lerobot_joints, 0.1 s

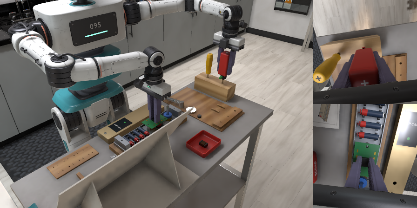R joints 86 4 -92 82 -93 87 -15, 437 47 68, 0 0 -100, -100 -7 0, 17. L joints 99 73 -96 90 -87 94 -69, 447 463 139, -2 0 -100, 100 7 -2, 42. Torso joints 391. Base. Camera 1088 -489 696, -64 53 -55, 65 76 -2
{"right_j1.pos": 86.1, "right_j2.pos": 3.9, "right_j3.pos": -92.3, "right_j4.pos": 82.4, "right_j5.pos": -93.3, "right_j6.pos": 87.1, "right_j7.pos": -15.1, "right_grip.pos": 13, "left_j1.pos": 99.3, "left_j2.pos": 72.8, "left_j3.pos": -96.1, "left_j4.pos": 90.0, "left_j5.pos": -87.1, "left_j6.pos": 93.8, "left_j7.pos": -68.9, "left_grip.pos": 33, "t1.pos": 391.3, "forward.pos": 0.0, "left.pos": 0.0, "turn_left.pos": 0.0}

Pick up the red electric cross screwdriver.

{"right_j1.pos": 85.2, "right_j2.pos": 3.8, "right_j3.pos": -93.0, "right_j4.pos": 82.2, "right_j5.pos": -94.1, "right_j6.pos": 86.1, "right_j7.pos": -15.2, "right_grip.pos": 0, "left_j1.pos": 99.3, "left_j2.pos": 72.8, "left_j3.pos": -96.1, "left_j4.pos": 90.1, "left_j5.pos": -87.1, "left_j6.pos": 93.8, "left_j7.pos": -68.8, "left_grip.pos": 25, "t1.pos": 391.3, "forward.pos": 0.0, "left.pos": 0.0, "turn_left.pos": 0.0}
